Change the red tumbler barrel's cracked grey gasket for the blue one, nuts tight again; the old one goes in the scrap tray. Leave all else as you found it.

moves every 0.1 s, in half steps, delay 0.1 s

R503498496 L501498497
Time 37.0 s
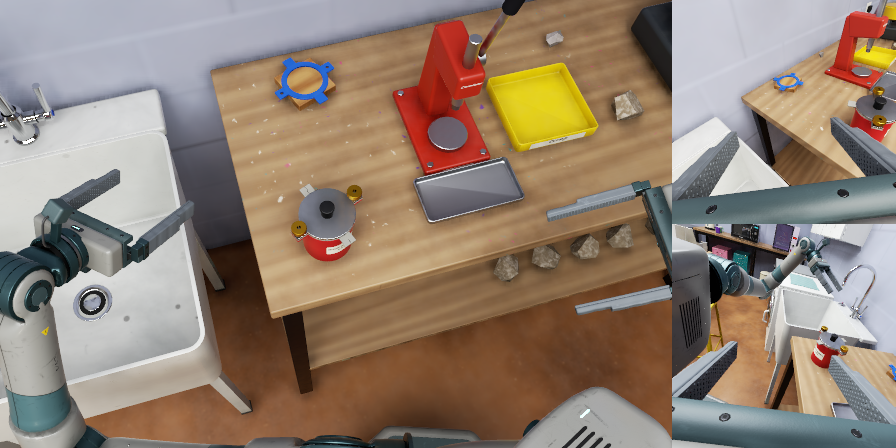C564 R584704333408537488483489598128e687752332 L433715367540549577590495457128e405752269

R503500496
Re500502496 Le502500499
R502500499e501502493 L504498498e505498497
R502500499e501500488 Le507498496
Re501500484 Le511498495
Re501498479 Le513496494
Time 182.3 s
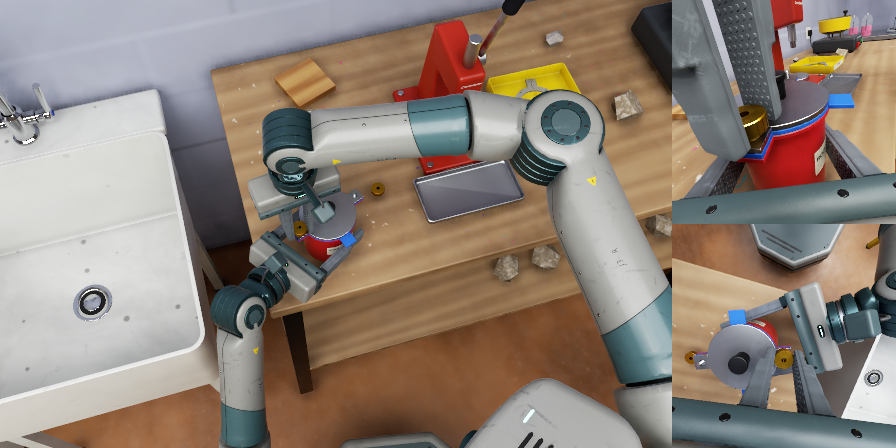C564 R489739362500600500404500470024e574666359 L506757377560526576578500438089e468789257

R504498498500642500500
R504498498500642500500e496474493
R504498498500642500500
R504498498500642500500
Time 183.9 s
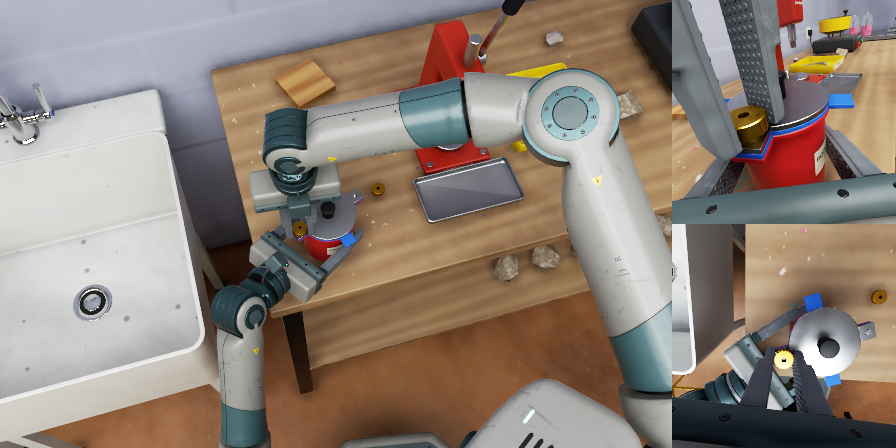C564 R489739362500600500600500509024e570646352 L506757377560526576579500438089e468789258

R503496496500642500500e477458471
R503496496500642500500
R503496496500624500500
R503496496500582500500
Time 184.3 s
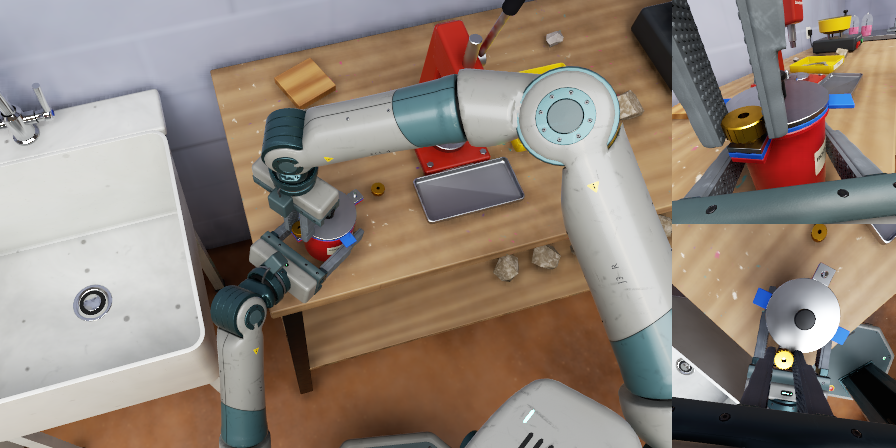C564 R489739362500600500574500432024e567639347 L506757377560526576579500438089e468790258

hold
hold
hold
hold
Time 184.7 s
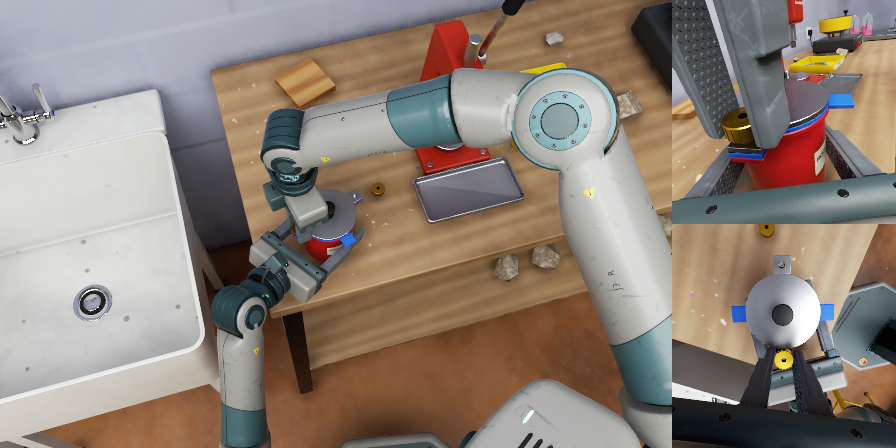C564 R489740362500600500545500411024e565636345 L506757377560526576579500438089e468790258

R503496496500500500512
hold
hold
R502498499
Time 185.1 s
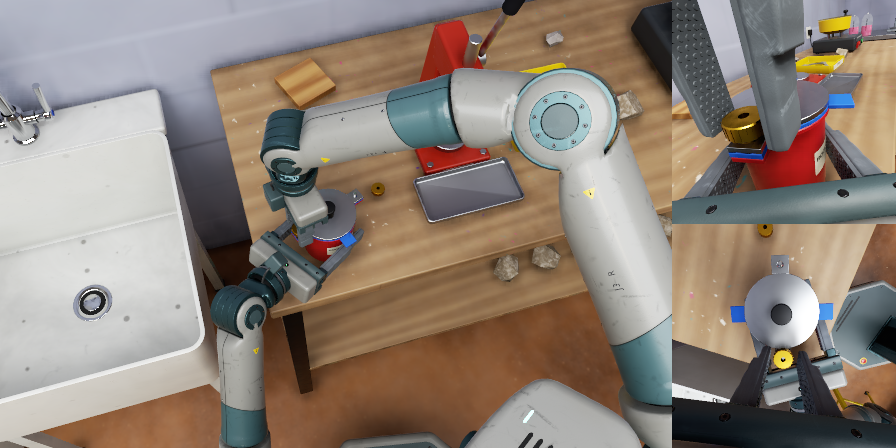C564 R489739361500600500545500411036e565636345 L506757377560526576578500438089e468790258

R502498499500496500500
R502498499500462500500
R502498499500416500500
R502498499500382500500
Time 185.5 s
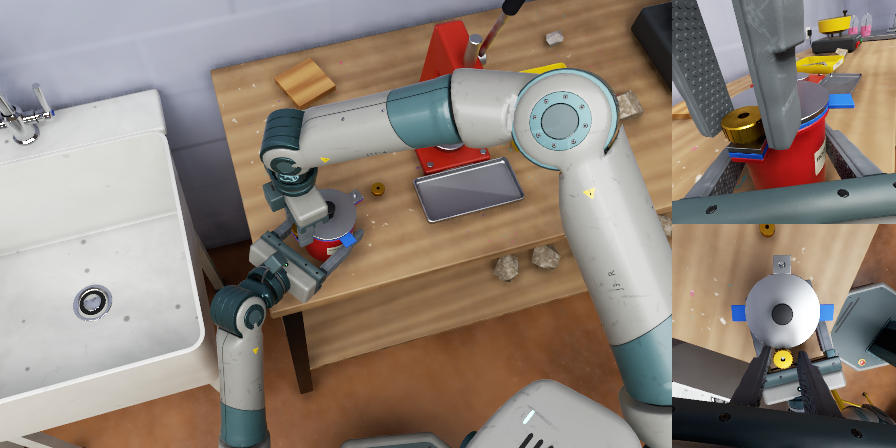C564 R489739362500600500550500413036e565636345 L506757377560526576578500438089e468790258

R502500499500366500500
R502498499500360500500
R504498498500358500500
R504498498500358500500
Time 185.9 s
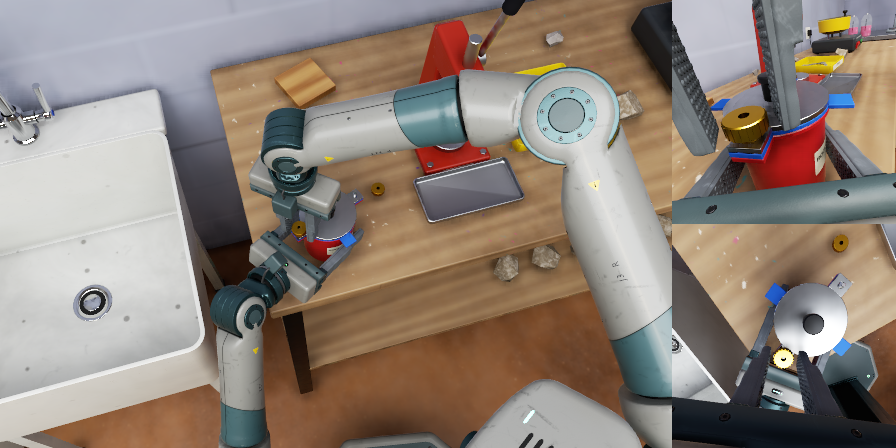C564 R489739362500600500598500479036e569645351 L506757377560526576578500438089e468790258

R502498499500358500500
R502498499500358500500
R501498497500358500500e507534514
R503498496500358500500
